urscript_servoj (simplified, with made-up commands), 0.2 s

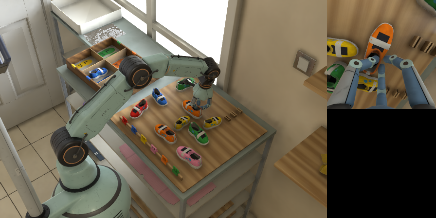R joints 100 51 64 20 69 -10, -98 -635 872, 15 0 -99, -14 -99 -2, 12, tips 0 -14 147, 13 7 147, -12 7 146. Torso joints 165. Base. Camera -960 319 2144, 53 -45 -71, -64 -77 1
servoj([1.7512, 0.8984, 1.1164, 0.3576, 1.2117, -0.1765])
rq_move(233)
set_thumb([0.000, -0.014, 0.147])
set_index([0.013, 0.007, 0.147])
set_middle([-0.012, 0.007, 0.146])
set_torso([0.165])
set_base([0.000, 0.000, 0.0000])

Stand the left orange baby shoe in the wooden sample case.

rq_move(250)
set_thumb([0.000, -0.008, 0.147])
set_index([0.008, 0.004, 0.147])
set_middle([-0.008, 0.005, 0.146])
set_base([0.000, 0.000, -0.0001])
